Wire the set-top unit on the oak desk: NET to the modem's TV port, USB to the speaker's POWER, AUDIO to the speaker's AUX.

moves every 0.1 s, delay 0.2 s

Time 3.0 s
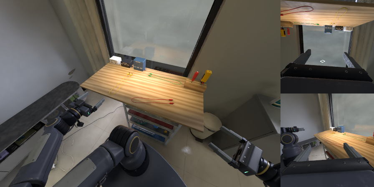C548 R586607285440510579580506560110e592541198 L434610347539516591408496540110e438576225

hold
B500502499
B499509498
B497518495
B496528492
B495537490
B493545488
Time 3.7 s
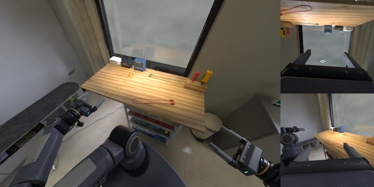C548 R586607286440510579580506560110e594541198 L434609347539515591408496540110e439576224

B492551486
B492557485
B492562484
B491567482
B491571481
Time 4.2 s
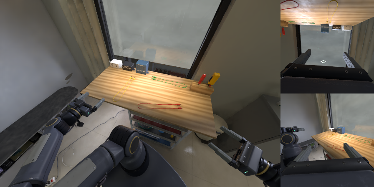C548 R586607285440510579580506560110e595541197 L434609347539515591408496540110e440576222

B491571481
B490571481
B490570481
B491566482
B492564482
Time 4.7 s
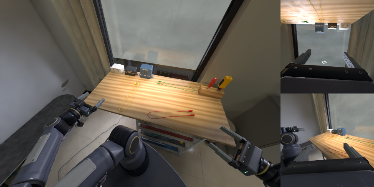C548 R586607285440510579580506560110e596541197 L434610347539515591408496540110e441576222

B492558484
B492552486
B493545488
B495538490
B496529492
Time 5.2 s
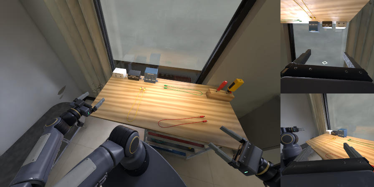C548 R586607285440510579580506560110e593541198 L434610347539516591408496540110e438576224

B497520494
B498511497
hold
hold
hold
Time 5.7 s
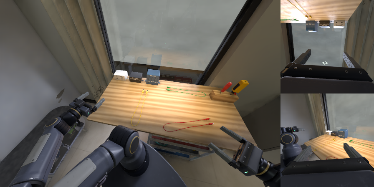C548 R586607285440510579580506560110e593541198 L434610347539516591408496540110e438576225

hold
hold
R499501502500500500460 L502500502500500500460
R499502505500500500460 L505500504500500501460
R496504511500499500460 L510503509499501505460
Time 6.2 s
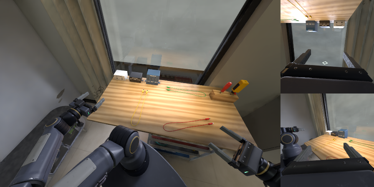C548 R586607286440510579580506560110e593541199 L435610348539516591408496540110e438576225

R494507517499497499500 L515507514498502511500
R491512527498495498460 L520511519496505520460
R488516535498493497460 L524514522494507527460
R485519543498491497460 L527517524494508531460
R483522548497489496460 L528518525495510533469
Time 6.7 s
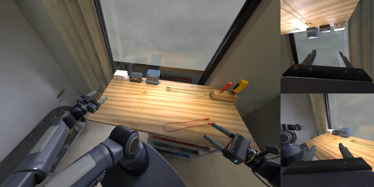C548 R582612297435513575576506565064e600545207 L443614355538530587415474546060e435569232

R483522549497489495500 L527517525495512532500
R482522550497490495500 L527517525495514532500
R482523550498490495500 L527517525496516532500
R482523550498490494500 L527517524497517531500
R483522549498490493500 L527516523497518529500
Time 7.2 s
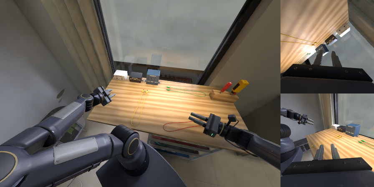C548 R573624323422522559561504579024e610557232 L458624368530558575457438565029e435550256

R483522549498491493500 L527517524497520529500
R485521544499492494500 L527517524497521528500
R487518537499493494500 L527516524498522528500
R492512527499496496500 L526515523498523527500
R494507519500499498500 L525515522498524525500
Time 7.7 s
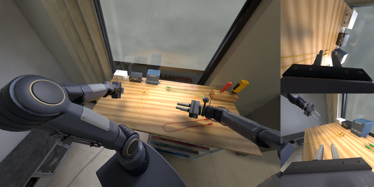C548 R564636348417533544547501588024e605571257 L474634382519576562524435572029e451536286

R496504511500500499500 L527516523497525524500
R498503506 L527516523497526523500
L527516523498527522500
L527515523498528521500
L527516523498529520500
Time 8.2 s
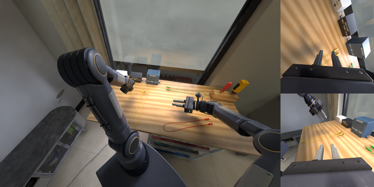C548 R563638353417534543546500589024e603575263 L487642394512584552574457552029e468535310

L526517523497529519500
L526518523497530517500
L527518523497531516500
L525518521497530514500
L524518520497528512500
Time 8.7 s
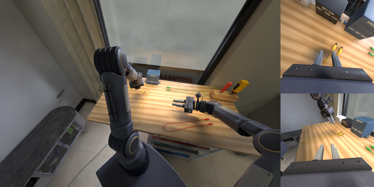C548 R563638353417534544546500589024e603574263 L501652406508590542599489504029e479543329

L519517516498519508500
L515516512499510504500
L509511507500504501500
L504506503
L501502500501500500500
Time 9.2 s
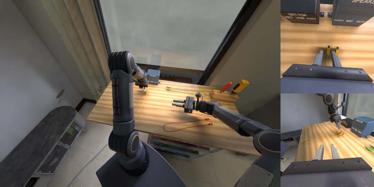C548 R563638353417534543546500589024e603574263 L511661414508593537597502474029e484552340

hold
hold
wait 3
R499498498 L500498498
hold
R500498498 L500498498
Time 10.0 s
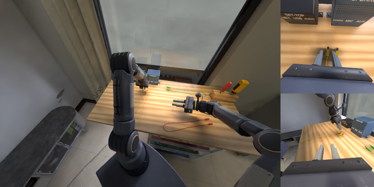C548 R563638353417534543546500589024e603574263 L511662414508592537597502474029e485552341

R500499498
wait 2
L500501498
L500504498500499500500
L500510498500497500500
L500515499500496500500
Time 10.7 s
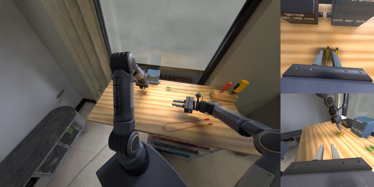C548 R563638353417534543546500589024e603574263 L511663414508592537597502475029e485552341

L500517499500496500500
L499516499
L500512498
L499509498500499500500
L500504499
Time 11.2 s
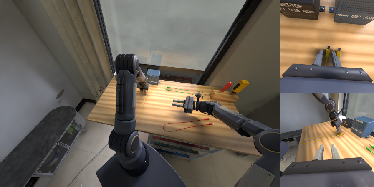C548 R563638353417534543546500589024e603574263 L511671414506593537598502480029e489556345

L500502499
hold
hold
L500499499500500500471
hold
